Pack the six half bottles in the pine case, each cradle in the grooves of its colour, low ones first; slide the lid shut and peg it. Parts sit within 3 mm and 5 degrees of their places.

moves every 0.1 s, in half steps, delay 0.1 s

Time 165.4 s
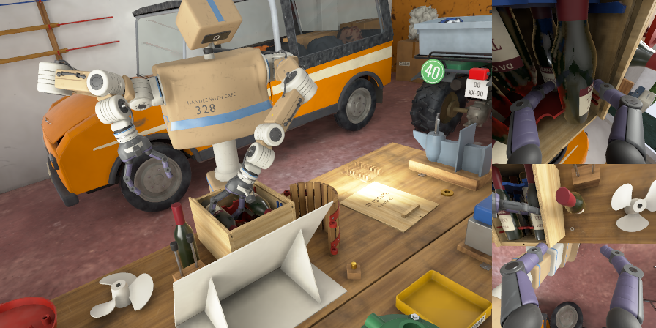C525 R417612475522598500411520458086t500448646i500551647e357533506 L461653482436576490433439458061t500539646i500461647e536569529

R500496519521542497500 L521446511
R499502522527550495500 L516430516500500500500t500506500i500495500
R499504522532552495500 L517408518t500513500i500488500
R502504522535554496500 L528396523501498497500
R503506521533554497500 L561420531502488487500i500492499
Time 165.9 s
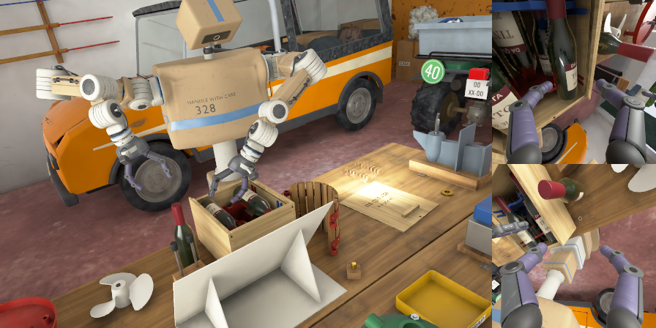C525 R416613480529595513404528506086t500448646i500551647e354537506 L466634485437577488433438458076t500547646i500454647e545556531

R503506521536554497500 L597450537504478479500
R505506520536552497500 L614472539503476477500
R506508517538550498500 L619482539504478476500
R507508515541550499500e493520497 L620484540506480478500
R507508515539550500500e493520500 L617484540508482481500
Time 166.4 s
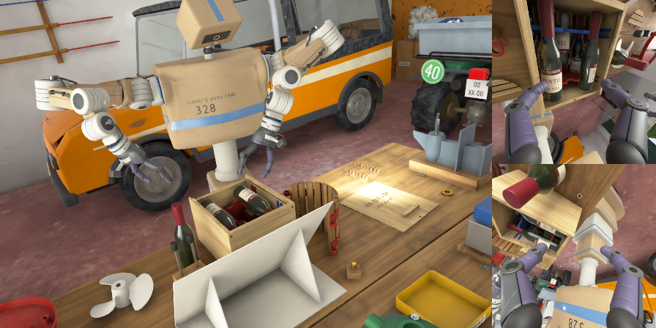C525 R418616485541587528422518560086t500448646i500551647e351544506 L493624495455587479432452444086t500551646i500449646e561538541

R507510515541550499500 L620482540509484483500
R507510512543548498500 L622482544509484483500
R508510509544546499500 L617482544510486485500
R510512508544546499500 L619482543511488487500e558502558
R509514507546544498500 L620480545512490488500e558512561
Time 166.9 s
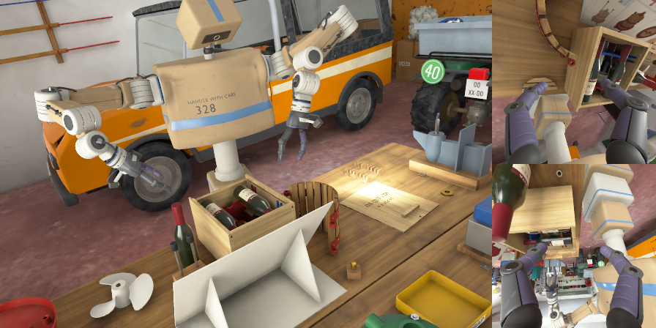C525 R420619488557573539457486589086t500448646i500551647e348552507 L525619506471594480436465432086t500551646i500449646e577529558

R508514505547542500500 L616480545513490490500e549512559
R507516503548542499500 L614478546514488492500e541512557
R507516500548542499500 L601476544512488493500
R504518500551542500500 L579480534510486494500
R503518498550540498500 L552484525508486493500e511508514
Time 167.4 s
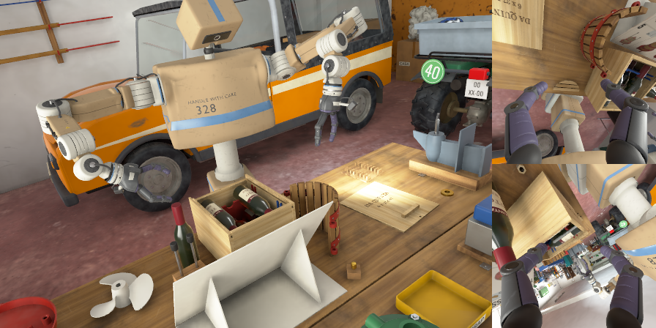C525 R422623488573554542493445583086t500448646i500551647e345561508 L554613517479597486442476422086t500551646i500449646e590532576

R503520493552538497500 L527490514
R503520493553536499500
R500522493554538500500 L501500502502498499500
R499522491553536499500
R498522489553534499500
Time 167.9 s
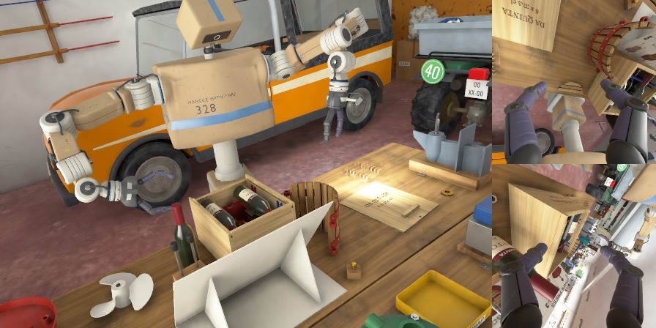C525 R423629485587534535517412544086t500448646i500551647e342572511 L560612519482598488446480419086t500551646i500449646e592533578

R498524489555534498500
R497526488555534498500
R495526487555532498500
R495526487556532499500
R493528485557532498500
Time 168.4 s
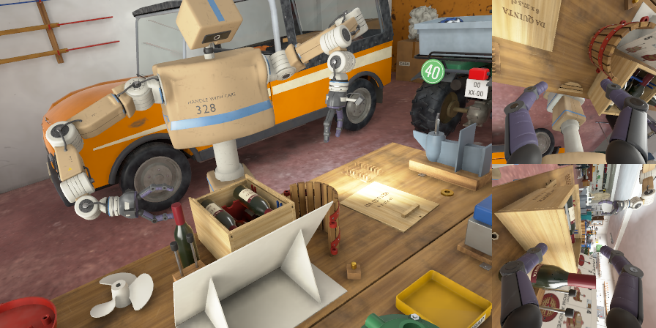C525 R423636481596518520521403489086t500448646i500551647e341583516 L559612519482598488446480418086t500551646i500449646e592533578

R491530485557532498500
R491528485557530498500
R491530485559528497500
R490532483559528497500
R489532481559528497500
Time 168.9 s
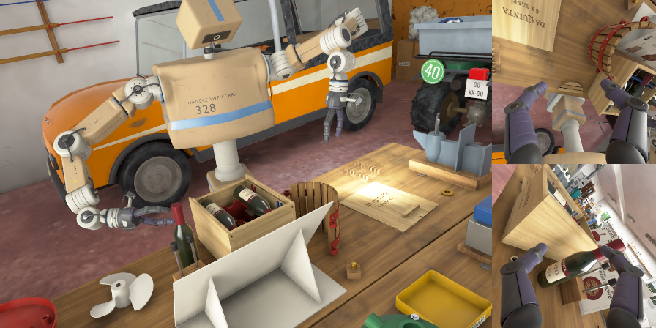C525 R420645475599511501509425435086t500448646i500551647e341593522 L559612519482598488446480418086t500551646i500449646e592533578

R486532480559526497500
R488534479560526499500
R488534479560524499500
R488534479556522497500
R491534477553522499500e514516496
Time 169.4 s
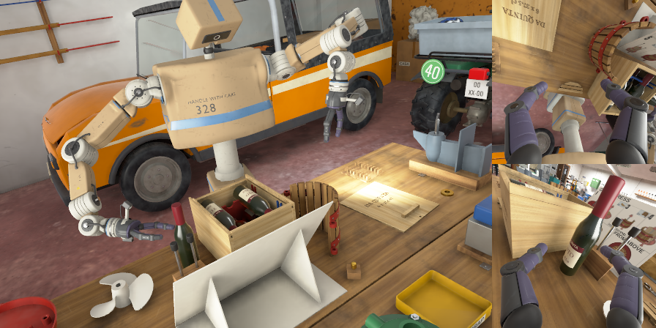C525 R416655469598514485489472405086t500448646i500551647e343601526 L559612519482598488446480418086t500551646i500449646e592533578

R500528481541516499500e514510492
R506520487528510500500e514512489
R505508492514506501500
hold
hold
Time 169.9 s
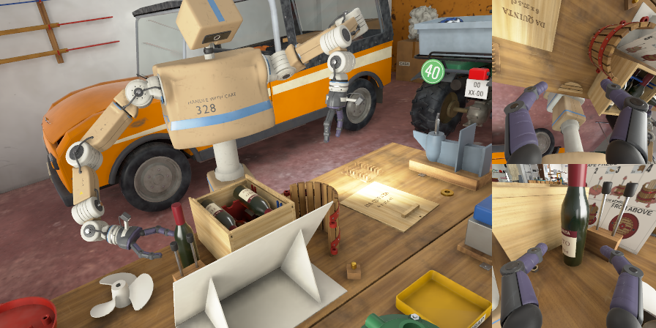C525 R416661464596519479478500402086t500448646i500551647e346604525 L559612519482598488446480419086t500551646i500449646e592533578

hold
hold
hold
R502496503 L499498503
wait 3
R521504497t500507500i500495500
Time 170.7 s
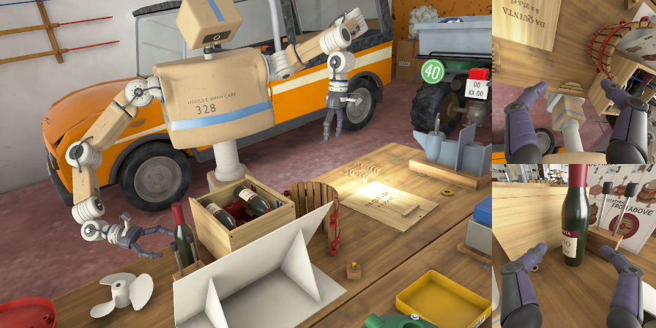C525 R417661464596519479478500402086t500448646i500551647e346604525 L559612519482598488446480418086t500551646i500449646e592533578

R542510491500502500500
R549510489i500495500
R545508489t500501500i500495500
R542506491t500512499i500478498
R536504495t500498500i500498500 L499498503
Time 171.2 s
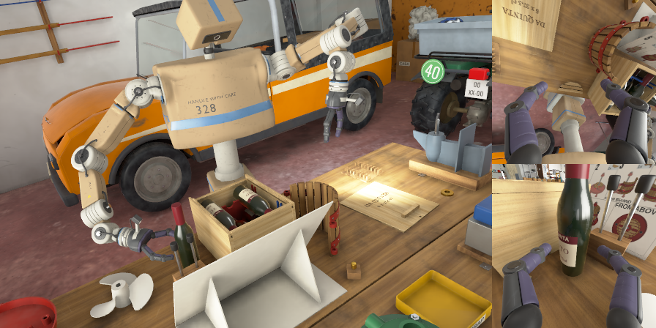C525 R426663462596519478478500403074t500455646i500546647e351608523 L559612519482598488446480418086t500551646i500449646e592533578

R522500498t500512498i500481497
Rt500494500i500510501
hold
Rt500505501i500501501
Rt500512500i500499500
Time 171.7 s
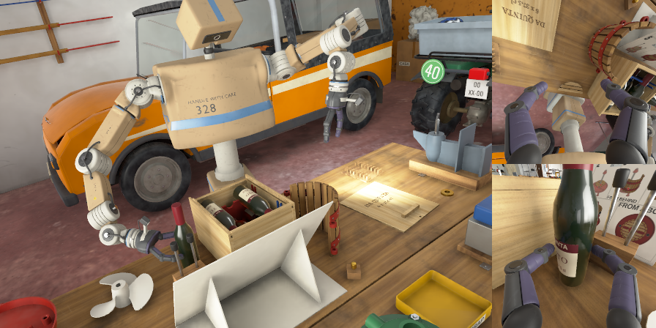C525 R431664461596519478477500403065t500458646i500539647e354609521 L559612519482598488446480419086t500551646i500449646e592533578

Rt500512500i500500499
Rt500500499i500499500
Rt500507498i500486498
Rt500519494i500467492
Rt500531489i500454481
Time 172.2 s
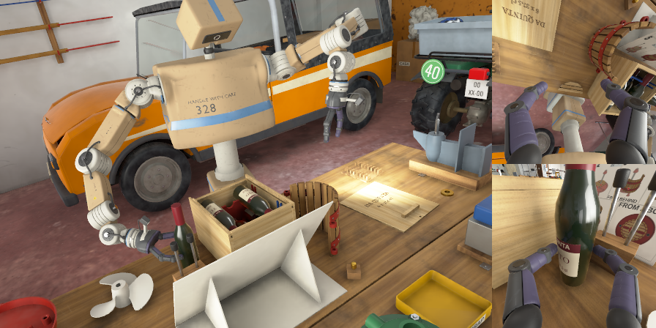C525 R431664461596519478477500403055t500466646i500537646e354609522 L559612519482598488446480418086t500551646i500449646e592533578

Rt500533487i500453479
Rt500536486i500451477
hold
hold
R501476502
R501452502500498500500
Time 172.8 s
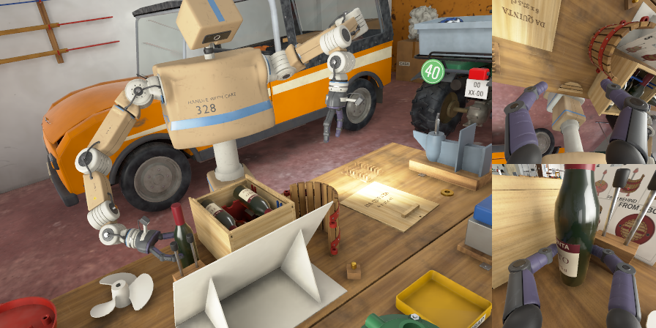C525 R431664461596519478477500403049t500468645i500534646e354609522 L559612519482598488446480419086t500551646i500449646e592533578

R503426501491490501500
R507410503481480504500
R512404504470468509500
R514408508465458512500
R516414511462452514500
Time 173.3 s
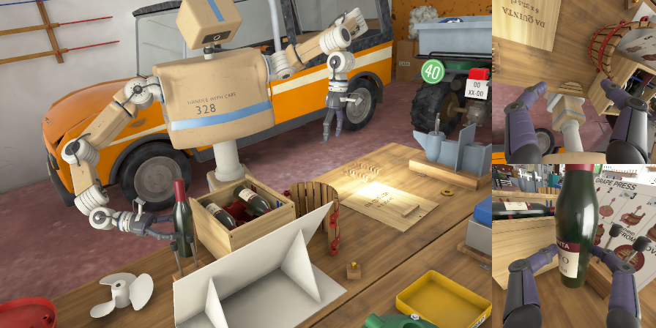C525 R433644462597522492496483401049t500468645i500534646e348599518 L559612519482598488446480418086t500551646i500449646e592533578

R516422516463452515500
R517428518462450518500
R519438519463452520500
R524438521463452520500
R527444526464452522500
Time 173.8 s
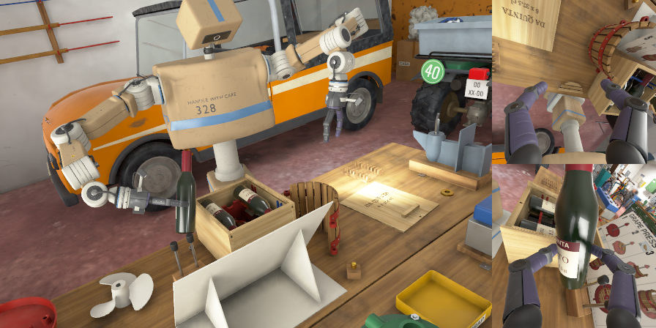C525 R437627466588541524542455422049t500468645i500534646e353581504 L559612519482598488446480418086t500551646i500449646e592533578

R530450526463452524500
R534456526463454524500e562420460
R541460526463454524500
R546466526463456524500
R552472525462456525500
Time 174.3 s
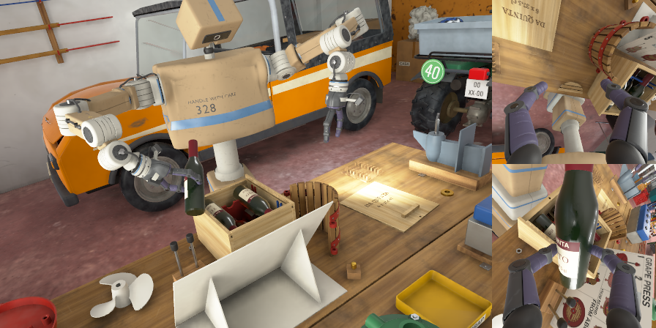C525 R446617473562569538579448466049t500468645i500534646e367561493 L559612519482598488446480418086t500551646i500449646e592533578

R558476523462458525500
R564482522460460526500
R570488519459460525500
R575494513458460523500
R579500507460462522500
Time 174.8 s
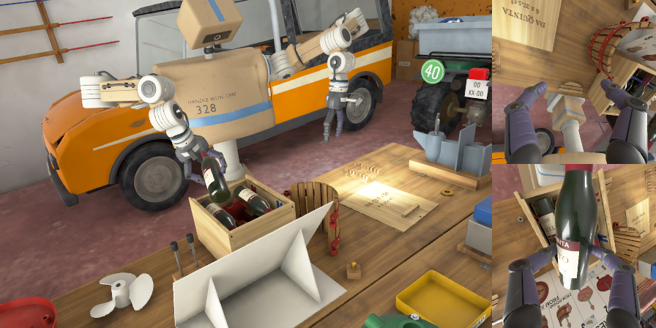C525 R463615478528593523592467519049t500468645i500534646e392544490 L560612519482598488446480418086t500551646i500449646e592533578

R578512502460464519500
R572524499463468515500
R550532498473478509500
R525534499486488504500e545512513
R506522499
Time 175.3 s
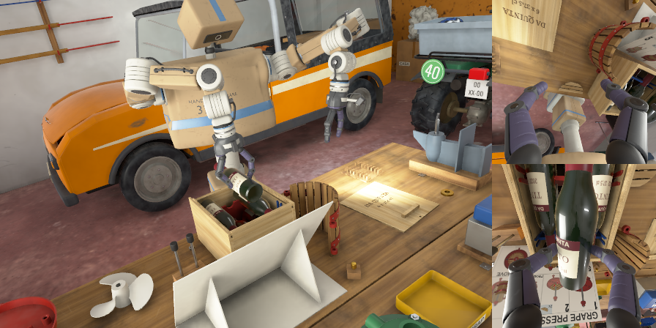C525 R481622477511599498585492552049t500468645i500534646e422539496 L560612520482598488446480418086t500551646i500449646e592533578

R498504501499500498500
hold
R497494502500500500500
R497494502
R495496503
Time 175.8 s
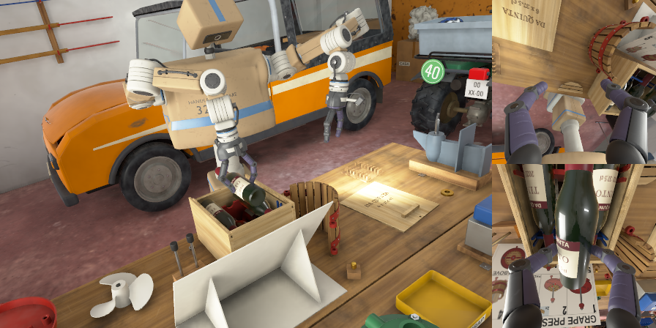C525 R482624477510599496585493553049t500468645i500534646e424540497 L560612520482598488446480419086t500551646i500449646e592533578

R493508504499500498500
R492526502
R492546502
R495560503
R498564504
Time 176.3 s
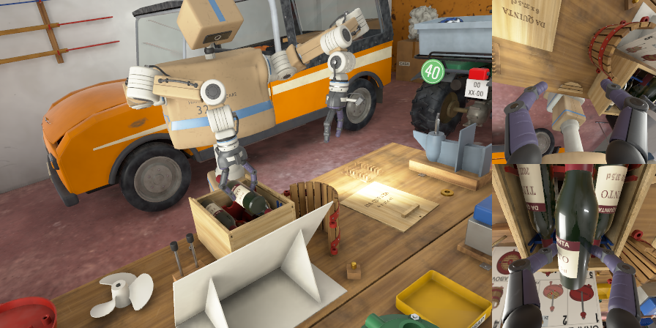C525 R481633477511599496585493553049t500468645i500534646e423545495 L560612519482598488446480419086t500551646i500449646e592533578

R498556504
R497536502
R495524503
R495516503
R497516502
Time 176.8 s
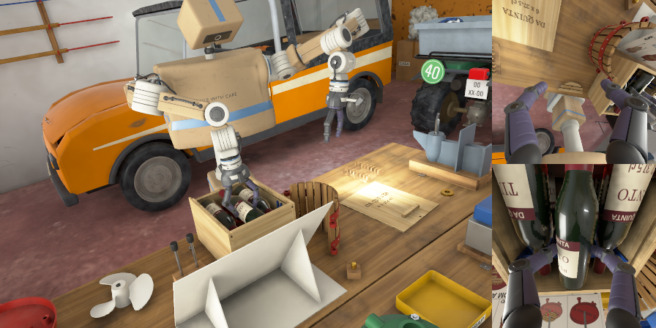C525 R481646477511599496585493553049t500468645i500534646e424554493 L560612520482598488446480419086t500551646i500449646e592533578

R497516502
R497514502
R497504502
hold
hold
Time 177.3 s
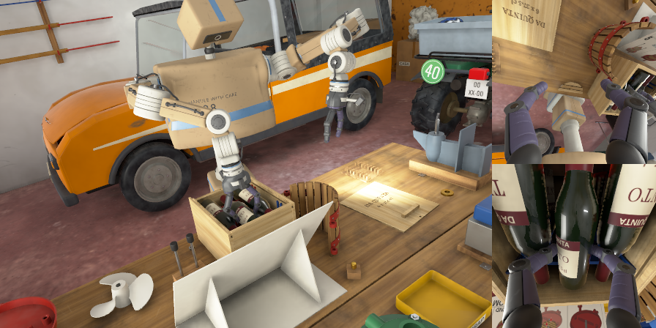C525 R481651477511599496585493553049t500468645i500534646e425558493 L560612519482598488446480418086t500551646i500449646e592533578

hold
hold
R494494501
R492494502
hold
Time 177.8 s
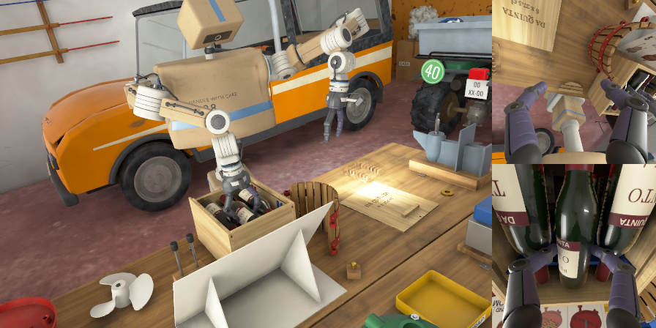C525 R481651477511599496585493553049t500469645i500534646e425558493 L560612520482598488446480419086t500551646i500449646e592533578

R494494501
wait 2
R494496501
R494502501498500501500t500526491i500460485
Rt500509498i500485497
Rt500499500i500501500
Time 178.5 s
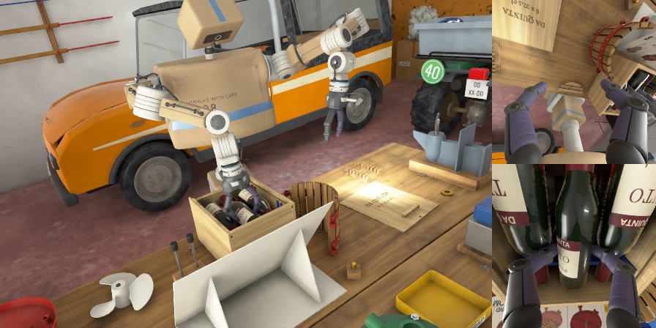C525 R481651477511599495584493553049t500469645i500534646e425558493 L560612520482598488446480419086t500551646i500449646e592533578

Rt500497500i500503500
Rt500496500
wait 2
Rt500496501
Rt500495501
Ri500502500
Rt500494500
Rt500494500
